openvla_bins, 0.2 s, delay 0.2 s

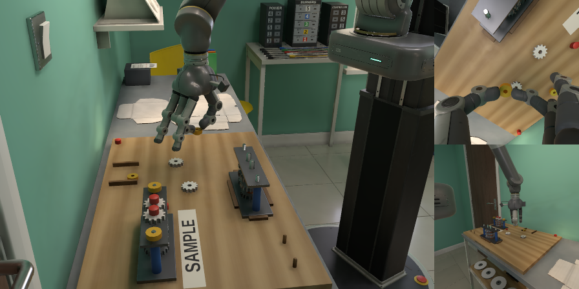R -53 -40 1080, -1 90 43, -70 30 -65, 19, tips 0 -24 158, 30 95 176, 0 18 160, -30 102 174. Base. Camera 555, 0 -90 -43

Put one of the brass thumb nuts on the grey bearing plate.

148 138 98 128 99 114 8 128 128 128 128 127 128 128 128 128 128 127 128 128 128 128
